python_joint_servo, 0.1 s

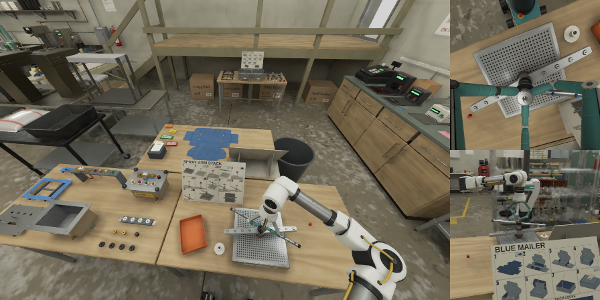R joints 108 47 -86 106 -80 99 -162, 489 -149 160, 0 0 -100, 75 66 0, 26, tips 0 -19 167, 17 10 167, -17 10 167. Torso joints 252. Base. Camera 172 3 981, 72 9 -68, 13 -99 0
arm.servo_j([1.881, 0.825, -1.507, 1.846, -1.400, 1.733, -2.821])
arm.gripper.move(0.026)
arm.move_thumb(0.000, -0.019, 0.167)
arm.move_index(0.017, 0.010, 0.167)
arm.move_middle(-0.017, 0.010, 0.167)
torso.move(0.252)
base.move(0.000, 0.000, 0.000)

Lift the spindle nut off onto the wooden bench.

arm.servo_j([1.897, 0.822, -1.496, 1.837, -1.384, 1.751, -2.821])
arm.gripper.move(0.011)
arm.move_thumb(0.000, -0.013, 0.164)
arm.move_index(0.009, 0.005, 0.163)
arm.move_middle(-0.011, 0.004, 0.163)
